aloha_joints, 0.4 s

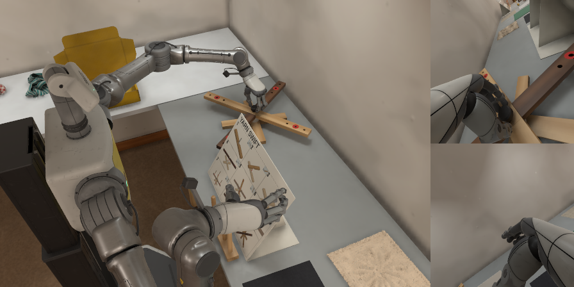R joints 12 63 55 129 -95 91 -93, 422 -369 457, 53 73 -42, 81 -59 0, 104, tips 9 -10 133, 25 112 135, 7 113 135, -11 113 131. L joints 66 60 -65 71 113 -60 -50, 738 347 90, -1 2 -100, -42 91 2, 31, tips 15 -28 133, 26 -76 135, 6 -73 134, -11 -46 60. Torso joints 687. Base. Camera 193 -866 1125, 20 70 -69, 94 -33 -6
[1.157, 1.049, -1.126, 1.238, 1.980, -1.045, -0.869, 0.30, 0.015, -0.028, 0.133, 0.026, -0.076, 0.135, 0.006, -0.073, 0.134, -0.011, -0.046, 0.060, 0.215, 1.095, 0.964, 2.256, -1.656, 1.594, -1.620, 1.00, 0.009, -0.010, 0.133, 0.025, 0.112, 0.135, 0.007, 0.113, 0.135, -0.011, 0.113, 0.131, 0.687, 0.000, 0.000, 0.000]

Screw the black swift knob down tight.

[1.165, 1.199, -1.361, 1.633, 1.324, -0.665, 0.370, 0.35, 0.015, -0.025, 0.134, 0.025, -0.078, 0.135, 0.007, -0.077, 0.135, -0.011, -0.043, 0.070, 0.215, 1.095, 0.960, 2.256, -1.659, 1.593, -1.620, 1.00, 0.009, -0.010, 0.133, 0.025, 0.112, 0.135, 0.007, 0.113, 0.135, -0.011, 0.113, 0.131, 0.687, 0.000, 0.000, 0.000]
